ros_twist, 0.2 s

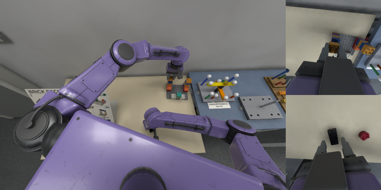R 240 14 59, 0 0 -100, 62 -78 0, 50. L 588 -11 124, 0 0 -100, 28 -96 0, 30. Base. Head 20 64. Camera 108 20 756, 41 15 -90, 34 -94 0

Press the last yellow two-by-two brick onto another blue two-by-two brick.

right_twist: {linear: {x: 0.001, y: -0.003, z: -0.001}, angular: {x: 0.00, y: 0.00, z: 0.00}}
right_gripper: {position: 0.050}
left_twist: {linear: {x: 0.002, y: -0.004, z: -0.004}, angular: {x: 0.00, y: 0.00, z: 0.00}}
left_gripper: {position: 0.001}
cmd_vel: {linear: {x: 0.000, y: 0.000}, angular: {z: 0.00}}
head: {pan: 0.00, tilt: 0.00}
